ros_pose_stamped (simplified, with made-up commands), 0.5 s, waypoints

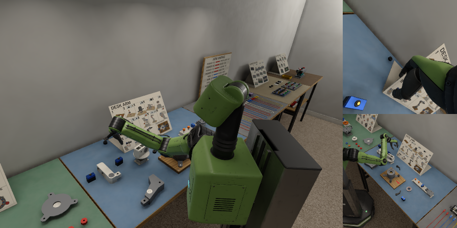R 485 -519 108, -25 -27 -93, 64 -77 5, 26, tips 15 18 124, 15 76 126, 6 43 74, -10 40 66. Base. Camera 220 489 826, -3 -89 -46, -100 0 6
pose: {position: {x: 0.4849, y: -0.5186, z: 0.1079}, orientation: {x: 0.924, y: 0.331, z: -0.168, w: 0.086}}
gripper: {position: 0.0262}
thumb: {thumb_x: 0.0152, thumb_y: 0.0182, thumb_z: 0.1242}
index: {index_x: 0.0149, index_y: 0.0756, index_z: 0.1255}
middle: {middle_x: 0.0060, middle_y: 0.0432, middle_z: 0.0743}
ring: {ring_x: -0.0098, ring_y: 0.0397, ring_z: 0.0657}
base: {forward: 0.0000, left: 0.0000, turn_left: 0.000}

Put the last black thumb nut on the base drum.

pose: {position: {x: 0.4851, y: -0.5182, z: 0.0749}, orientation: {x: 0.924, y: 0.331, z: -0.168, w: 0.086}}
thumb: {thumb_x: 0.0148, thumb_y: 0.0182, thumb_z: 0.1243}
index: {index_x: 0.0147, index_y: 0.0754, index_z: 0.1255}
middle: {middle_x: 0.0060, middle_y: 0.0433, middle_z: 0.0745}
ring: {ring_x: -0.0098, ring_y: 0.0397, ring_z: 0.0658}
